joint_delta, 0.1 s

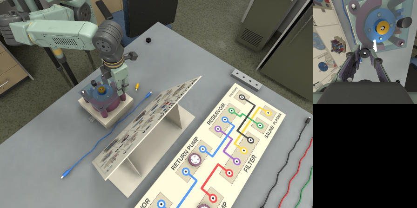R joints 68 116 -78 91 -63 101 -51, 703 -147 142, 0 0 -100, -98 19 0, 25. Torso joints 602. Base. Camera 1075 -373 783, -30 37 -88, 74 67 3

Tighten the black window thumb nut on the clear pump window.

R499500502499499503775475 T499 B500500500
